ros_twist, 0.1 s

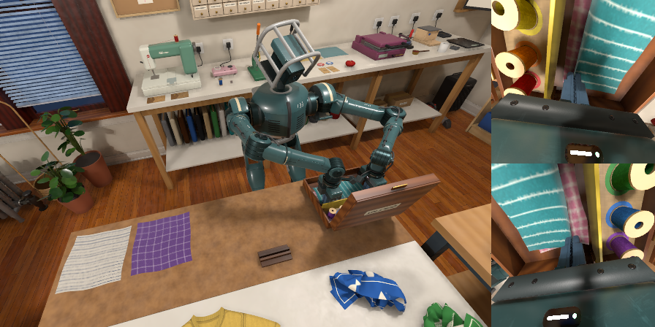R 459 65 30, 0 0 -100, 100 0 0, 2. L 461 258 29, 0 1 -100, -100 0 0, 2. Base. Camera 981 -369 864, -71 13 -69, 23 97 -6

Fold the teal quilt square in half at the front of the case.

right_twist: {linear: {x: 0.000, y: 0.000, z: 0.000}, angular: {x: 0.00, y: 0.00, z: 0.00}}
right_gripper: {position: 0.024}
left_twist: {linear: {x: 0.000, y: 0.000, z: 0.000}, angular: {x: 0.00, y: 0.00, z: 0.00}}
left_gripper: {position: 0.024}
cmd_vel: {linear: {x: 0.000, y: 0.000}, angular: {z: 0.00}}
